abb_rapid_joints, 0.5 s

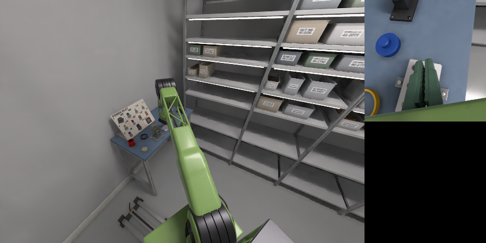R joints 15 65 91 -136 26 -23, 1041 -335 61, 55 -46 -69, -64 -77 0, 3. Torso joints 865. Base. Camera 12 148 939, 66 -43 -61, -54 -84 0
MoveAbsJ [14.7,65.4,90.6,-135.6,26.1,-23.3], vmax, fine, tool0;
g_MoveTo 3.2;
Set_torso [864.8];
Set_base [0.0,0.0,0.0];

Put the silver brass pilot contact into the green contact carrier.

MoveAbsJ [8.7,60.6,98.9,-133.8,29.8,-20.3], vmax, fine, tool0;
g_MoveTo 0.0;
Set_base [-0.2,-0.1,0.0];
